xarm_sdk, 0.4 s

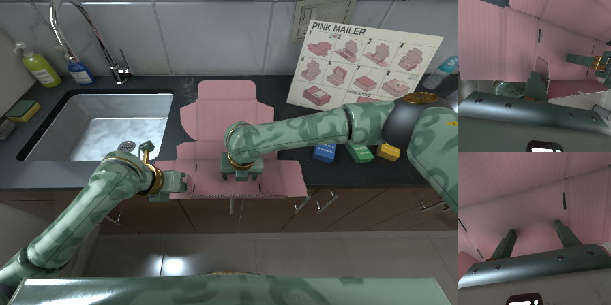R 411 -32 876, 13 0 -99, 0 -100 0, 78. L 361 131 906, 31 -36 -88, -12 -93 34, 0. Base. Head 0 54. Camera 123 1 1405, 58 0 -81, 0 -100 0
right.set_servo_cartesian([411.2, -32.1, 875.8, -179.9, -7.5, -0.1])
right.set_gripper_position(602)
left.set_servo_cartesian([361.0, 130.7, 905.7, 158.7, -19.1, 0.2])
left.set_gripper_position(0)
base.move(0.0, 0.0, 0.0)
head.move(0.0, 54.3)

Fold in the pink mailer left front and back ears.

right.set_servo_cartesian([411.4, -34.0, 866.7, -179.9, -7.4, -0.2])
right.set_gripper_position(603)
left.set_servo_cartesian([351.6, 83.8, 901.6, 158.4, -18.9, 0.4])
left.set_gripper_position(1)
base.move(0.1, 0.0, 0.0)
head.move(-0.1, 54.3)
